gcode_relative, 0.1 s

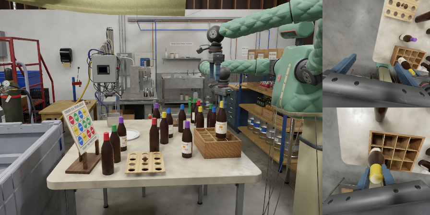R 594 117 333, -1 0 -100, 38 -93 0, 33. L 726 419 546, 0 0 -100, 0 -100 0, 110. Base. Camera 1053 1752 667, -4 -98 -20, -100 4 -1

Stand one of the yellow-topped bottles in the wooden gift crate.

T1 G91 G1 X0.1 Y-0.2 Z-8.8 A0.0 B0.0 C0.0 S0.3
T2 G91 G1 X0.4 Y-0.1 Z-0.2
